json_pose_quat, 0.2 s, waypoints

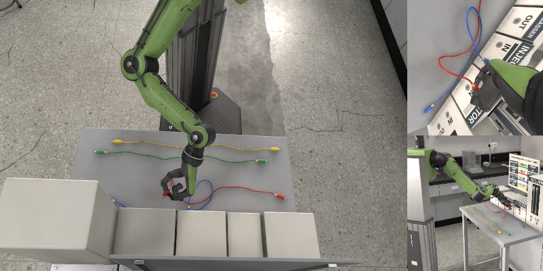R 378 -590 102, -29 -87 -40, 81 0 -58, 1, tips 15 35 105, 20 58 108, 6 45 63, -10 43 56. Base. Camera 601 -743 1008, -28 37 -88, 69 72 9
{"arm": {"position": [0.378, -0.590, 0.102], "rotation": [0.153, 0.474, 0.689, -0.526], "gripper": 0.001, "thumb": [0.015, 0.035, 0.105], "index": [0.020, 0.058, 0.108], "middle": [0.006, 0.045, 0.063], "ring": [-0.010, 0.043, 0.056]}, "base": [0.000, 0.000, 0.000]}

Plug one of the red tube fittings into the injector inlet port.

{"arm": {"position": [0.406, -0.567, 0.098], "rotation": [0.144, 0.400, 0.731, -0.534], "gripper": 0.000, "thumb": [0.019, 0.044, 0.100], "index": [0.021, 0.046, 0.100], "middle": [0.006, 0.045, 0.062], "ring": [-0.010, 0.043, 0.055]}}
